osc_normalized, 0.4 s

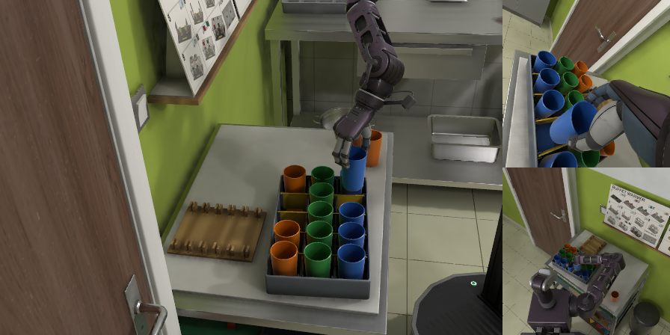R 516 -71 194, 0 0 -100, 98 21 0, 46, tips 13 7 104, 20 66 105, 5 66 105, -9 36 47, -18 35 43. Base. Camera 1116 811 934, -31 -76 -58, -90 42 -7

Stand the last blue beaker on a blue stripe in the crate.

[0.018, 0.010, -0.247, 0.002, 0.000, -0.014, 0.21, 0.000, 0.000, 0.000, 0.000, 0.000, 0.000, 0.000, 0.000, 0.000, 0.000, 0.000, 0.000, 0.000, 0.000, 0.000, 0.000, 0.000, 0.000]
